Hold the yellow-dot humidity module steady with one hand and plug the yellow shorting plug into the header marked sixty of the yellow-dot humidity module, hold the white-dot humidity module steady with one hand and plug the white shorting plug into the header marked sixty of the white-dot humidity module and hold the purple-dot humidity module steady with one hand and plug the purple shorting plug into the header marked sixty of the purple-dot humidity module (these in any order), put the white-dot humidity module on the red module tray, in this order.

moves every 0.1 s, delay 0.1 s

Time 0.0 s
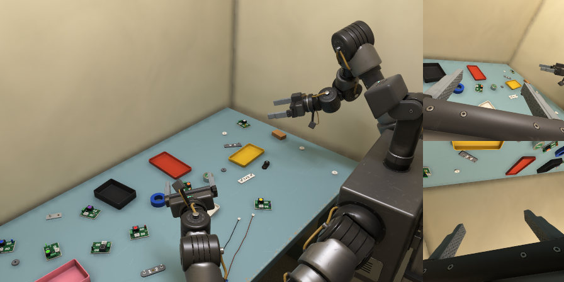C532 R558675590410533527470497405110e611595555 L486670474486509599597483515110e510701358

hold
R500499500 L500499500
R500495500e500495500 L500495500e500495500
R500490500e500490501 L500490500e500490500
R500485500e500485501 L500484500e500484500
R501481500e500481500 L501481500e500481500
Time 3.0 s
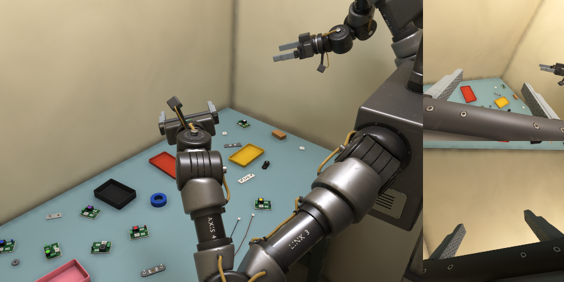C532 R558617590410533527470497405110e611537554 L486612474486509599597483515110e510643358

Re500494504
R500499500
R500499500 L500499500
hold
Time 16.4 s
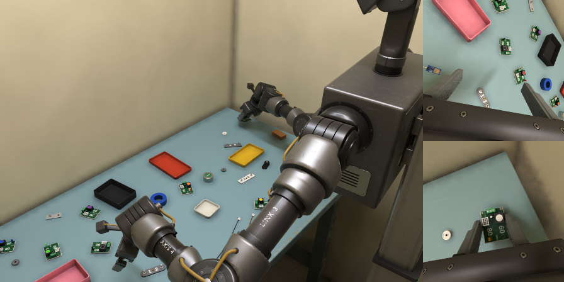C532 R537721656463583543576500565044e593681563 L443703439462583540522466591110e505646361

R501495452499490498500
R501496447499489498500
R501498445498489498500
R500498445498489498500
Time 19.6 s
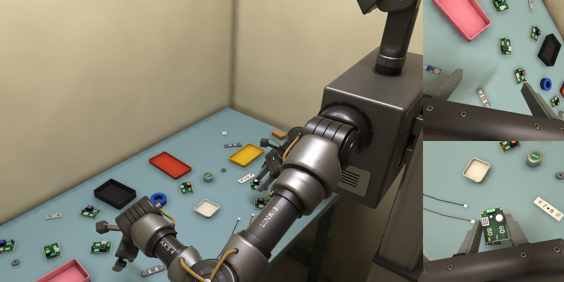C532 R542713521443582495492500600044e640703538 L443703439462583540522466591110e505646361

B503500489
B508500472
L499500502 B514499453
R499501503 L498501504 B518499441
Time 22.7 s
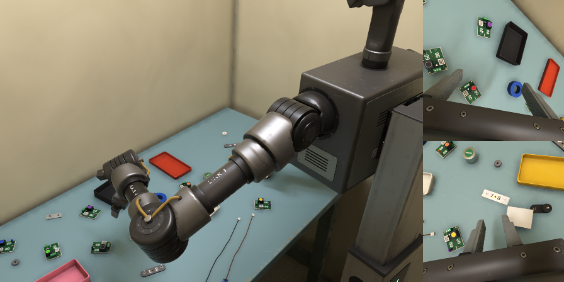C532 R552716550453586517532499595046e648699555 L434703489472583548543466583110e476646398

R507509515500515494528
R507509514500515494500
R508509515501515494500
R508508514501514495500
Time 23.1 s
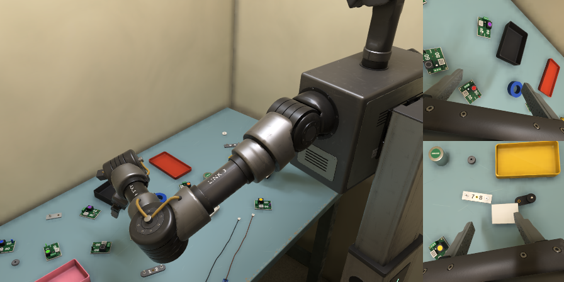C532 R555720556465590527552495585074e644695565 L434703489472583548543466583110e476646398

R506507511502511497500
R504504507501507498500
R502502503500504499500
hold
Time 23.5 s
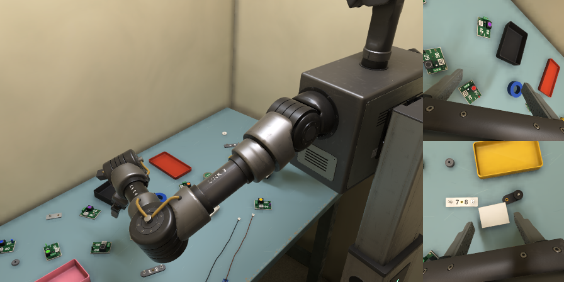C532 R557722560471590532561491578074e642693569 L434704489472583548543466583110e476646398

hold
hold
R498504502
R497509504
R495514505500500499500
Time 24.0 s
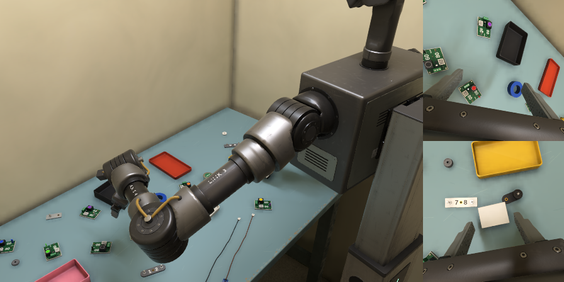C532 R556723560472590532562492578074e642694568 L434703489472583548543466583110e476646398

R495516506
R496513505
R498510504
hold
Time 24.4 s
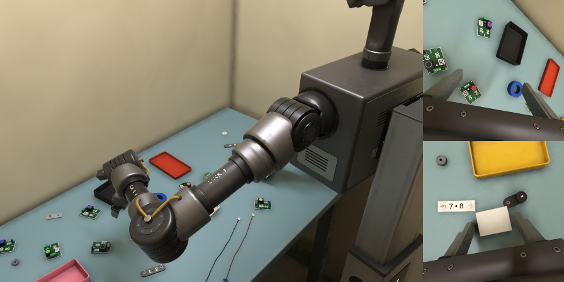C532 R554729562473591532562491578074e642695566 L434704489472583548543466583110e476646398

hold
R500500500
R499500500500500500460
R500500500500500500460
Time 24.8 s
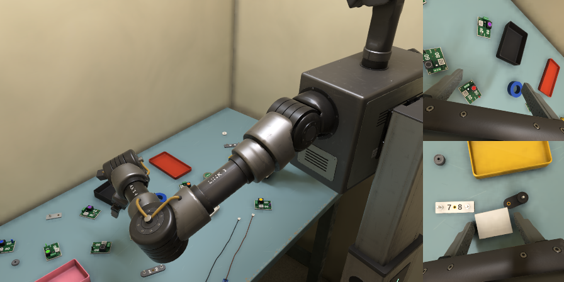C532 R554730562472591532562491578074e642695566 L434703489472583548543466583110e476646398

R500500500500500500460
R500500500500500500460
R500500500500500500490
R500500500500500500490
R500500500500500500490
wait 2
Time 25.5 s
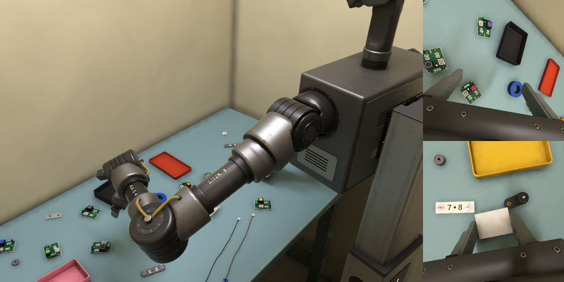C532 R554730562472591532562491578059e642695566 L434703489472583548543466583110e476646398

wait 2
R500496500
R500492500
R500486500500500501500 L501500500500501500500
R500482498499501502500 L504499501499502500460
R498482496497503505500 L510499503497505499460
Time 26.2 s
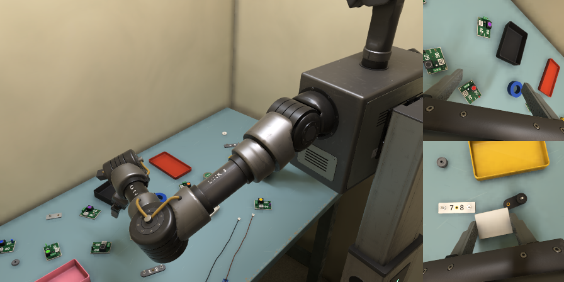C532 R554726562472590532562492578059e641694567 L434704489473583548544466583110e476646398

R496485492496505508500 L517498505496509499460
R495490489494506511500 L523497507495513498463
R495493488492507513500 L526497508494515498500
R495494487491508514500 L528497508494516497500e490494513
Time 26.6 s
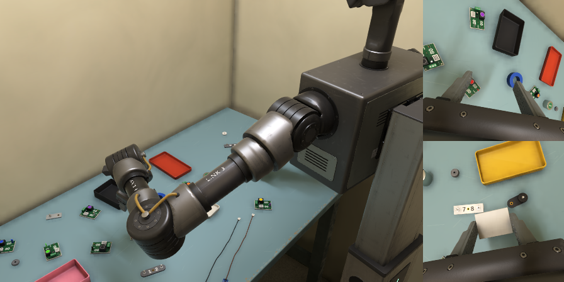C532 R553720558463589528568505574059e644695565 L442703491481587546555470578063e473645402

R495494487491508514500 L528497508495517497500e489491512
R494494487490507514500 L528496507495517497500e489489512
R494495486490507514500 L528497507496517497500e490492513
R494494486490507513500 L528497508497517496500e491493514
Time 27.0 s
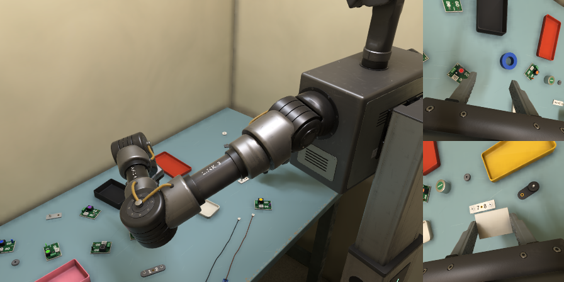C532 R550718553449583520572529563059e650698559 L453701495495590543571473565062e469641407

R493494486489507513500 L529497508497517496500e491495515
R493493486489507513500e511517410 L528496508498516496500e492496514
R493493488490507513500e502508389 L527497506498516496500e493497514
R495494492491506511500e491495390 L525497506499515496500e494497513
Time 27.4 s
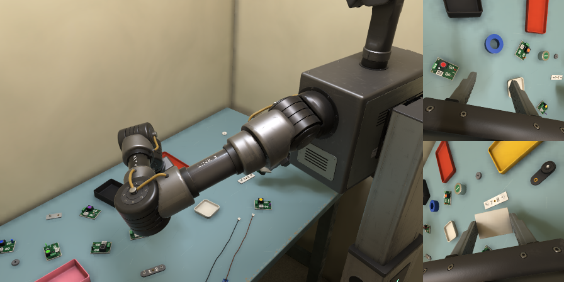C532 R548715547436576513570551550059e653703525 L465700498509592539583471548062e465639413

R498498492491506510500e488489419 L523498507500514496500e495498513
R498498490489505510500e494491458 L524498508500514496500e495498513
R496497488488505511500e502497487 L526498509500516496500e495498514
R496496486487505511500 L528497509501517496500e495499514
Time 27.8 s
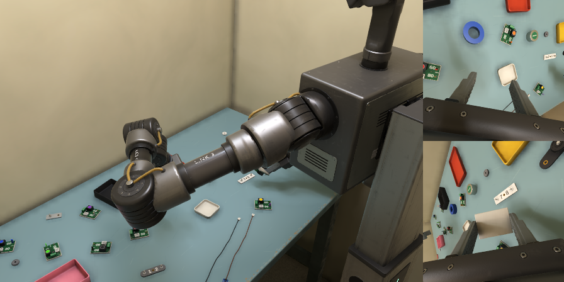C532 R546713543426567508565567535059e651700503 L475699501522591535590467530062e463638418

R495495486486505511500 L529497508502517495500e495498515
R494494486486504512500 L529496507502516494500e495497515
R494495486486503512500 L528497508503516494500e495497516
R494495486486503511500 L528497509504516494500e496499515
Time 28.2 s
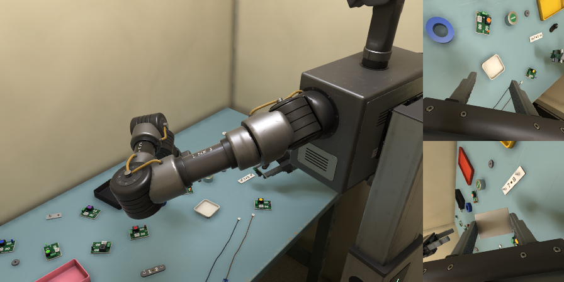C532 R544711537416555501554582516059e655700503 L487698505536588531591460507062e461637424

R494494487486504511500 L528497508504516494500e496498516
R494493487486503511500 L528496508505516494500e497499515
R495494487486503511500 L528497507505516494500e497499516
R495494487486502511500 L528497508506515494500e498501515
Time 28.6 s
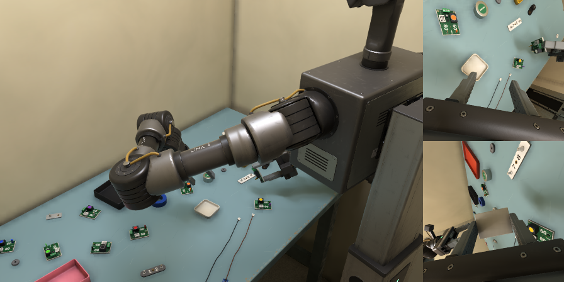C532 R541709531409541496541591496059e657698500 L498697508550583526587453483062e459637431

R495494487486502510500 L528497508506515494500
R494494487485501510500 L529497508507515493500
R494495487485501510500 L529497508507514493500
R494494487485501510500 L528497508508514493500
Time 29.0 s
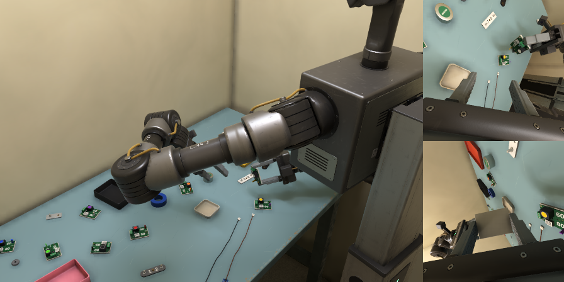C532 R539706526404526491528593475059e658698497 L510696512562576521576449460062e459640437

R495494487485500510500 L528497508508513493500
R495494487485500510500 L528497507508513492500
R495495487486499510500 L527497507508512492500
R495495489488499508500 L522497507508510494500
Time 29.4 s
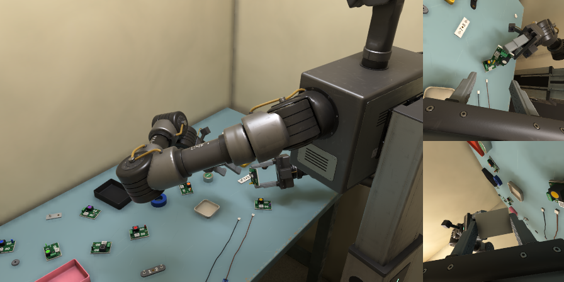C532 R537704520401510487515588455059e658697495 L522694515573566517561447441062e461645444

R497496492491499506500 L516498505506507495500
R498498495495499503500e501501503 L510499503504504497500
Re502502504
hold
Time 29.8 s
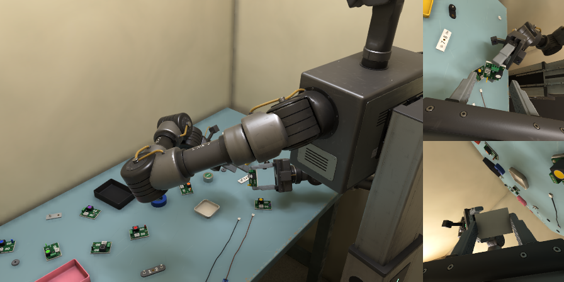C532 R536703517401502485510583446059e657697496 L528694517578561515552449432062e462648446

hold
hold
L503502500
L507505501500501500500
L511509502
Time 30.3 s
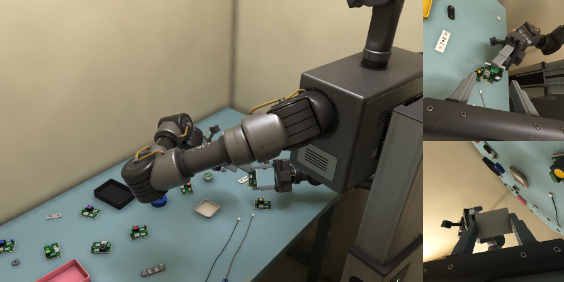C532 R536703517401502485510583446059e657697496 L529694517578561515552449432062e462648447

L513511503
L514510503
L513508502
L510506502
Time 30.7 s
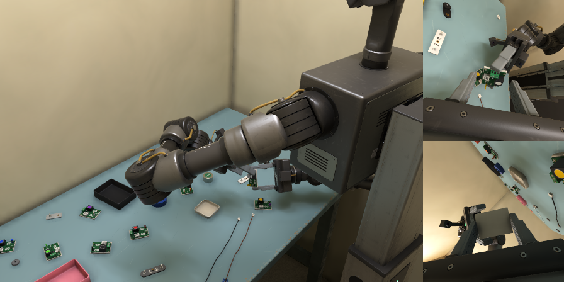C532 R536703518401502485510583446059e657697496 L534698518578561514552449431062e464652449

L506505502
L503503501
hold
hold
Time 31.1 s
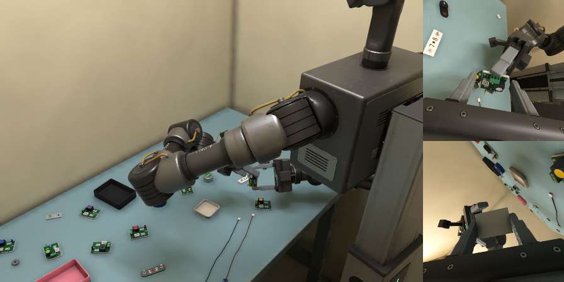C532 R536703518401502485510583446059e657697496 L536700519578561514552449431062e465654450

L500499500500501500460
L500499500500501500460
L500500500500500500460
L500500500500500500460
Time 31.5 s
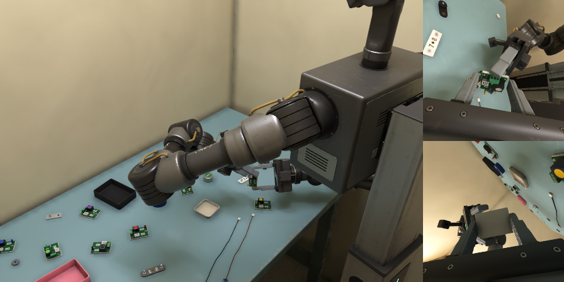C532 R536703517401502485510583446059e657697496 L536700519578561514551449431044e465654451

L500500500500500500490
L500500500500500500490
L500500500500500500490
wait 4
R500500500499500500515
hold
